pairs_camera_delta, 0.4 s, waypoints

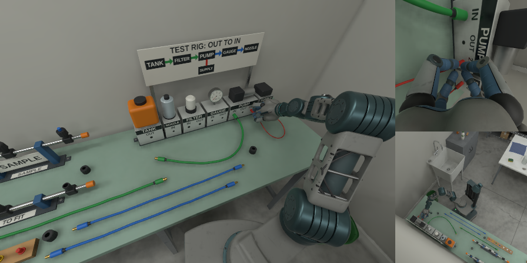R 314 -110 872, -29 -9 95, 48 -87 7, 14, tips 0 -19 155, 11 0 154, 0 13 155, -23 0 158. Base. Head -4 47. Camera 636, 0 -68 -73

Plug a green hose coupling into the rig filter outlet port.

position x=-60 y=+9 z=-66 rotation rx=-5.2 ry=+0.7 rz=-9.0 grip=+14 thumb thumb_x=+0 thumb_y=-4 thumb_z=+2 index index_x=+11 index_y=+0 index_z=+3 middle middle_x=+0 middle_y=+9 middle_z=+2 ring ring_x=+0 ring_y=+0 ring_z=+0 | base forward=+0 left=+0 turn_left=+0.0
